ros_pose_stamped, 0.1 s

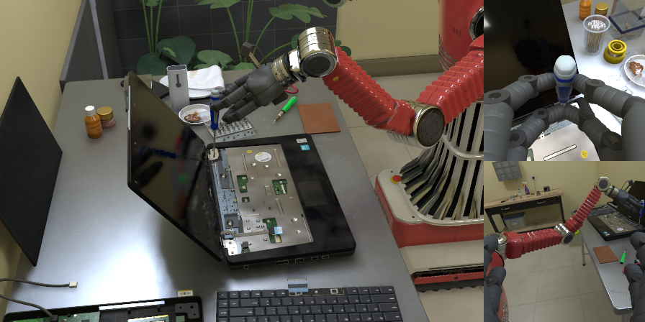R 392 -114 1068, 6 99 -12, 99 -8 -13, 126, tips 18 -74 147, 18 74 147, -18 74 147, -18 -74 147. L 814 436 896, 77 -21 -60, -33 -94 -10, 12, tips 18 14 145, 18 -15 146, -18 -5 145, -18 4 145. Camera 861 1524 1582, -6 -80 -60, -100 10 -3
right_pose: {position: {x: 0.3921, y: -0.1136, z: 1.0678}, orientation: {x: -0.577, y: -0.477, z: -0.452, w: 0.485}}
right_gripper: {position: 0.1261}
right_thumb: {thumb_x: 0.0184, thumb_y: -0.0738, thumb_z: 0.1467}
right_index: {index_x: 0.0184, index_y: 0.0736, index_z: 0.1467}
right_middle: {middle_x: -0.0184, middle_y: 0.0736, middle_z: 0.1467}
right_ring: {ring_x: -0.0184, ring_y: -0.0736, ring_z: 0.1467}
left_pose: {position: {x: 0.8140, y: 0.4360, z: 0.8960}, orientation: {x: 0.878, y: -0.173, z: 0.445, w: 0.029}}
left_gripper: {position: 0.0123}
left_thumb: {thumb_x: 0.0180, thumb_y: 0.0138, thumb_z: 0.1455}
left_index: {index_x: 0.0184, index_y: -0.0145, index_z: 0.1456}
left_middle: {middle_x: -0.0184, middle_y: -0.0046, middle_z: 0.1449}
left_ring: {ring_x: -0.0184, ring_y: 0.0044, ring_z: 0.1450}

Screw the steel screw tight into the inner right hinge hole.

right_pose: {position: {x: 0.3929, y: -0.1132, z: 1.0676}, orientation: {x: -0.577, y: -0.477, z: -0.452, w: 0.484}}
left_pose: {position: {x: 0.8153, y: 0.4381, z: 0.8908}, orientation: {x: 0.857, y: -0.285, z: 0.424, w: 0.064}}
left_gripper: {position: 0.0000}
left_thumb: {thumb_x: 0.0185, thumb_y: -0.0181, thumb_z: 0.1265}
left_index: {index_x: 0.0204, index_y: 0.0325, index_z: 0.1106}
left_middle: {middle_x: -0.0184, middle_y: 0.0374, middle_z: 0.1089}
left_ring: {ring_x: -0.0184, ring_y: -0.0377, ring_z: 0.1090}
